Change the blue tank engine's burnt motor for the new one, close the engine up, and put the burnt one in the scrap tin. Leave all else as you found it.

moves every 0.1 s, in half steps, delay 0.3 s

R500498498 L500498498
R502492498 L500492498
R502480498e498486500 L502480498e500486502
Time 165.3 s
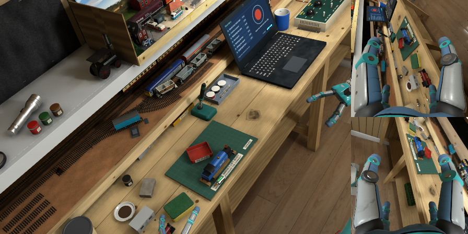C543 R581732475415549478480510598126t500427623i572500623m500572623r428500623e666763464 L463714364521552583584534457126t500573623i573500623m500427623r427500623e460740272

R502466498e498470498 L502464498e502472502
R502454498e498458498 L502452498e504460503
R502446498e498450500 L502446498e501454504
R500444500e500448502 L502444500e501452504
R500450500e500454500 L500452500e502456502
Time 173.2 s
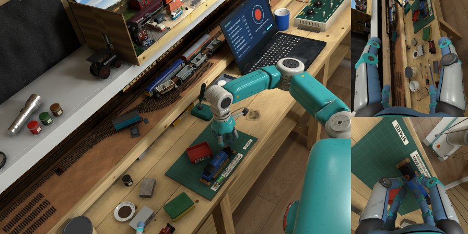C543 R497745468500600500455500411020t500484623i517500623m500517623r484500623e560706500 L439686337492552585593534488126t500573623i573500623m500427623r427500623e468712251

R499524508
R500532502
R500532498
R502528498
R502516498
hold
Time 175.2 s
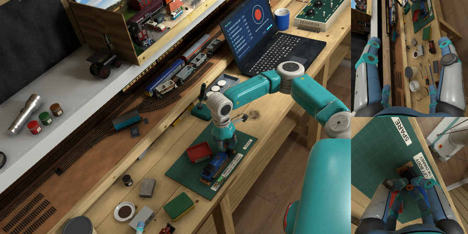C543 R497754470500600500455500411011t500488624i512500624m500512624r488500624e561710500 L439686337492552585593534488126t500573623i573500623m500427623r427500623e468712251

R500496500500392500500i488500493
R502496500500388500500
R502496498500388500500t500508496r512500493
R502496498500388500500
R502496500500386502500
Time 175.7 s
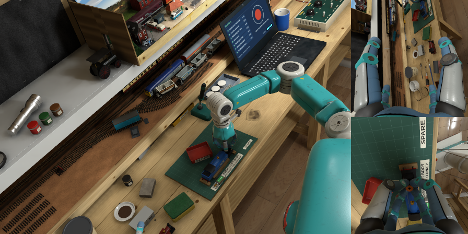C543 R497755470500600500528500404007t500490622i510500622m500510623r490500623e561710500 L439686337492552585593534488126t500573623i573500623m500427623r427500623e468712251

R502496500500386502500
R502496500500388500500
R502496500500388500500
R502496500500386500500
R502496498500386502500
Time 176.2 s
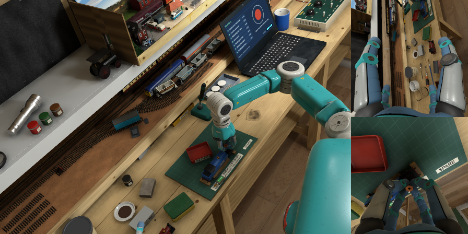C543 R497755470500600500594500466007t500490623i510500622m500510622r490500622e561710500 L439686337492552585593534488126t500573623i573500623m500427623r427500623e468712251

R502496498500388502500
R502496500500388500500
R502496500500386500500
R502496500500386500500
R502496500500388502500
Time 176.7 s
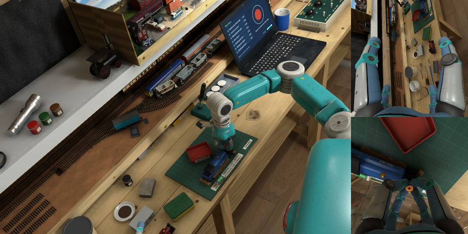C543 R497754470500600500577500564007t500490623i510500622m500510622r490500622e561710500 L439686337492552585593534488126t500573623i573500623m500427623r427500623e468712251

R502496500500388502500
R502496500500388500500
R502496500502386500500
R502496500500386502500
R502496500500388500500
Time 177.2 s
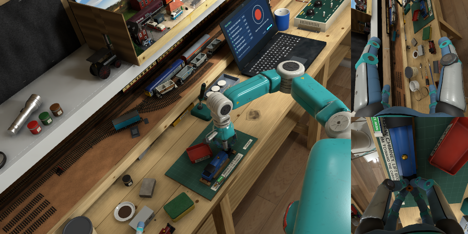C543 R497754470500600500483500599007t500490623i510500622m500510622r490500622e561710500 L439686337492552585593534488126t500573623i573500623m500427623r427500623e468712251

R502496500500388500500
R502496500500386500500
R502496500500386502500i489499494m500489495r511499494
R502496498500394502500
R502496498500434500500
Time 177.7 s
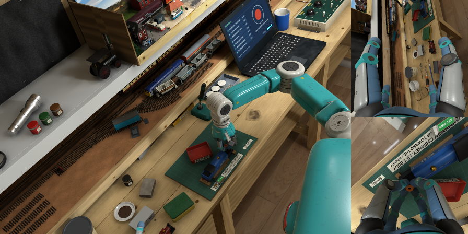C543 R497754470500600500406500534007t500490623i510500622m500510622r490500622e561710500 L439686337492552585593534488126t500573623i573500623m500427623r427500623e468712251

R502498500500476500500
hold
R502496498
hold
hold
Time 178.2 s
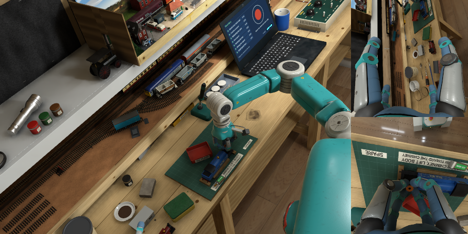C543 R497755470500600499403500474007t500490622i510500622m500510623r490500622e562710500 L439686337492552585593534488126t500573623i573500623m500427623r427500623e468712251

Rt500506497i492499496m500491496r508499496
Rt500502499i498500499m500497499r502500499
Rt500499500i501500500m500501500r499500500
R500496500500510500500t500498500i502500500m500502500r498500500
R500494500500550500500t500497500i503500500m500503500r497500500
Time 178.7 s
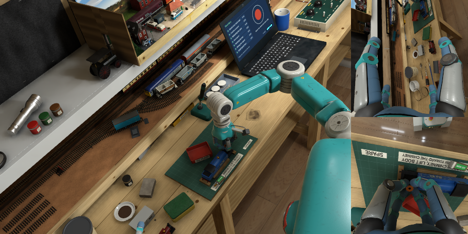C543 R497754470500600500403500474008t500490623i511500622m500511623r489500622e561710500 L439686337492552585593534488126t500573623i573500623m500427623r427500623e468712251

R500492498500592500500t500497500i503500500m500504500r497500500
R502494498500614500500i503500500
R502496500500618500500i501500500
R502498500500618498500t500499500
R502498500500618498500t500499500i501500500m500501500r499500500
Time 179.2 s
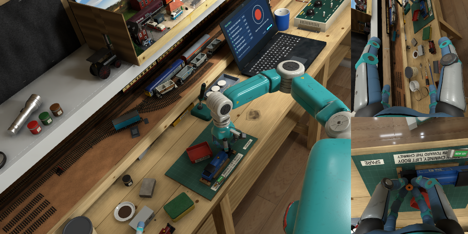C543 R497754470500600500402500520015t500486623i514500623m500514623r486500623e561710500 L439686337492552585593534488126t500573623i573500623m500427623r427500623e468712251

R502496498500618500500t500498500
R502496498500618500500r499500500
R502498500500618500500i501500500r499500500
R500498500500618500500
R500498500500618500500
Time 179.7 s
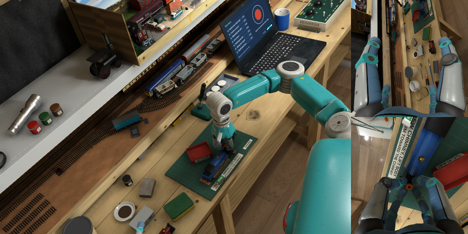C543 R497754470500600500473500596019t500484623i516500623m500516623r485500623e561710500 L439686337492552585593534488126t500573623i573500623m500427623r427500623e468712251

R502498498500618500500
R502498498500618500500
R502498498500618500500e500494500
R502498500500618500500
R502496500500618500500
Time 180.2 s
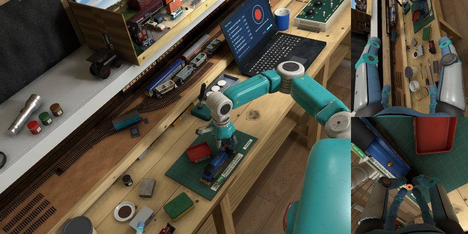C543 R497754470500600500580500560020t500483623i516500623m500516623r484500623e561711500 L439686337492552585593534488126t500573623i573500623m500427623r427500623e468712251

R502496500500618500500
R500496498500618500500
R500498498500618500500
R502498498500618498500
R502498500500618498500
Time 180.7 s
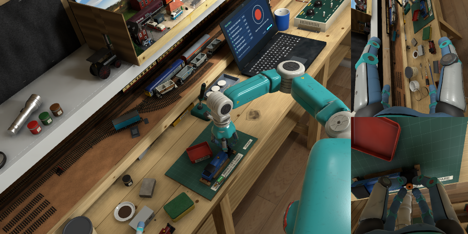C543 R497754470500600500594500466020t500483623i516500623m500516623r484500623e561710500 L439686337492552585593534488126t500573623i573500623m500427623r427500623e468712251

R500498500500618500500
R500498498500618500500
R502498498500618500500
R502498500500618500500
R502500500500610500500
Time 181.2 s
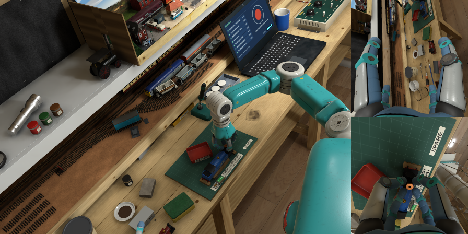C543 R497754470500600500513500401020t500483623i516500623m500516623r484500623e561711500 L439686337492552585593534488126t500573623i573500623m500427623r427500623e468712251

R500500498500570500500
R500500498
R502498500
hold
hold
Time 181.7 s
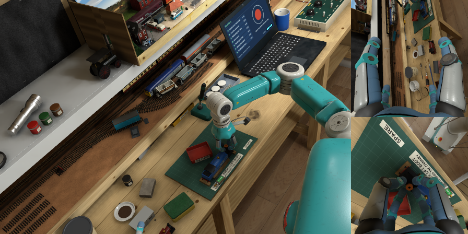C543 R497754470500600500434500425020t500483623i516500623m500516623r484500623e561712500 L439686337492552585593534488126t500573623i573500623m500427623r427500623e468712251

hold
Rt500505500i496500500m500494500r504500500
hold
Rt500505500r504500500
Rt500505500i496500500m500494499r505500500
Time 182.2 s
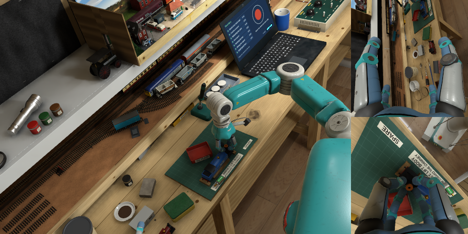C543 R497754470501600500434500425019t500484623i516500623m500516623r484500623e561712500 L439686337492552585593534488126t500573623i573500623m500427623r427500623e468712251

Rt500501500i496500500m500499499r505500500
Rt500500499i495500500m500499499r503500500
Rt500504498i496500498m500494497r504500498
Rt500508496i492500495m500488495r509500495
Rt500511495i488500492m500484492r513500492
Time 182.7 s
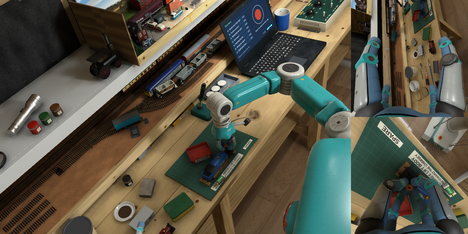C543 R497754470500600500434500425010t500488624i512500624m500512624r488500624e561712500 L439686337492552585593534488126t500573623i573500623m500427623r427500623e468712251

hold
R502496500500474500500
R502496500500428502500
R502496498500396502500
R502496498500384500500
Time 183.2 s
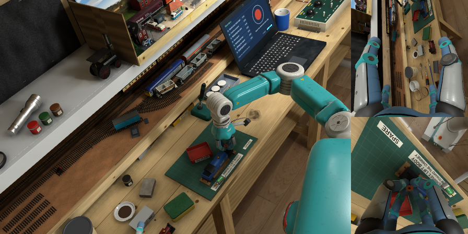C543 R497755470501600500440500420007t500490623i511500622m500510623r490500623e561712500 L439686337492552585593534488126t500573623i573500623m500427623r427500623e468712251

R502496500502382500500
R500496500500382500500
R502496498500382500500
R502496498500382502500
R502496500500382502500
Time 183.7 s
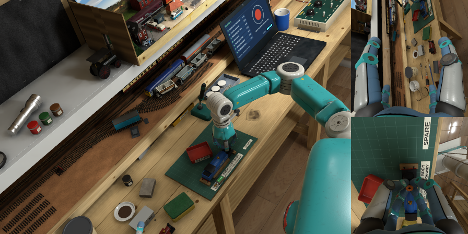C543 R497755470500600500538500407007t500490623i510500622m500510623r490500623e561711500 L439686337492552585593534488126t500573623i573500623m500427623r427500623e468712251

R502496500500382500500
R502496500502382500500
R502498498500382500500
R502498500500382500500
R500496500500382502500
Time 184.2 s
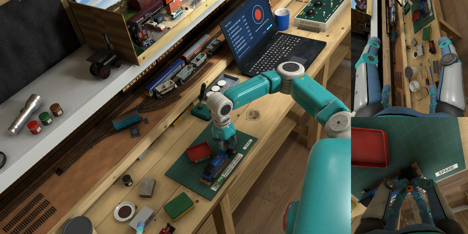C543 R497755470500600500598500480007t500490623i510500622m500510623r490500623e561711500 L439686337492552585593534488126t500573623i573500623m500427623r427500623e468712251

R500496498500382502500
R502496498500380500500
R502496498500380500500
R502496498500382500500
R502498498500382502500
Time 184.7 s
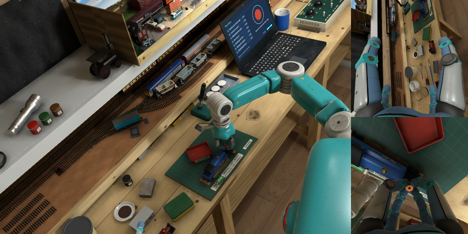C543 R497755470500600500554500584007t500490623i510500622m500510623r490500623e561710500 L439686337492552585593534488126t500573623i573500623m500427623r427500623e468712251

R500498500500382502500
R500496500500382500500
R500496498500382500500
R502496498500382500500
R502498498500382500500
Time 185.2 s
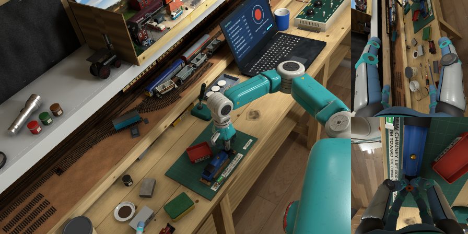C543 R497755470500600500459500591007t500490623i510500622m500510623r490500622e561710500 L439686337492552585593534488126t500573623i573500623m500427623r427500623e468712251

R502498500500382500500
R502496500500382500500
R502496500500408500500
R502496498500454500500
hold
